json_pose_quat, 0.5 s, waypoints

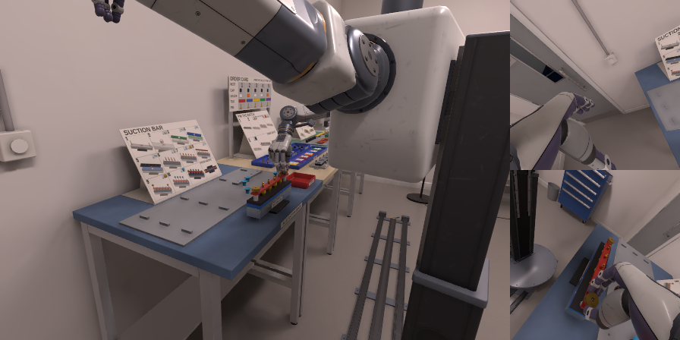R 460 -245 960, -10 -2 -100, -19 98 0, 22, tips 15 28 124, 24 65 126, 6 66 126, -10 40 67, -21 40 60. L 353 353 1378, 0 0 -100, -88 -48 0, 96, tips 15 12 123, 21 -106 124, 4 -106 125, -13 -107 122, -28 -104 102. Base. Camera -115 624 1257, 62 -74 -28, -77 -64 1
{"right": {"position": [0.460, -0.245, 0.960], "rotation": [0.049, 0.094, -0.994, 0.004], "gripper": 0.022, "thumb": [0.015, 0.028, 0.124], "index": [0.024, 0.065, 0.126], "middle": [0.006, 0.066, 0.126], "ring": [-0.010, 0.040, 0.067], "little": [-0.021, 0.040, 0.060]}, "left": {"position": [0.353, 0.353, 1.378], "rotation": [0.000, 0.860, -0.511, 0.002], "gripper": 0.096, "thumb": [0.015, 0.012, 0.123], "index": [0.021, -0.106, 0.124], "middle": [0.004, -0.106, 0.125], "ring": [-0.013, -0.107, 0.122], "little": [-0.028, -0.104, 0.102]}, "base": [0.000, 0.000, 0.000]}

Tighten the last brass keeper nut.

{"right": {"position": [0.460, -0.246, 0.959], "rotation": [0.049, 0.093, -0.994, 0.005], "gripper": 0.004, "thumb": [0.017, 0.048, 0.118], "index": [0.023, 0.053, 0.122], "middle": [0.005, 0.055, 0.122], "ring": [-0.010, 0.040, 0.062], "little": [-0.020, 0.040, 0.056]}}
